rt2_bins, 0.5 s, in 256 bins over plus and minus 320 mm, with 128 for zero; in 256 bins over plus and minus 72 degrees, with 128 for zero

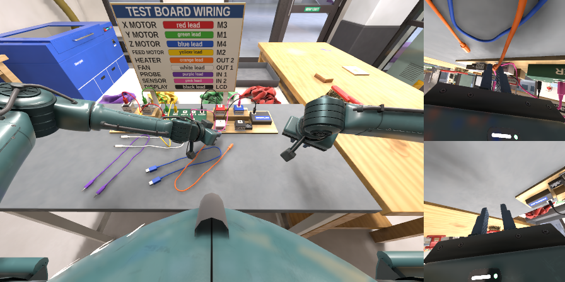R 430 -286 119, 45 -34 -82, 59 81 -1, 28. L 545 -21 46, 57 -55 -61, 69 72 0, 11. Base. Head 0 47. Camera 109 -1 467, 68 0 -73, 0 -100 0

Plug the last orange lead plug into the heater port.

0 140 175 120 128 128 128 123 116 158 147 128 128 128 255 128 128 128 128 128
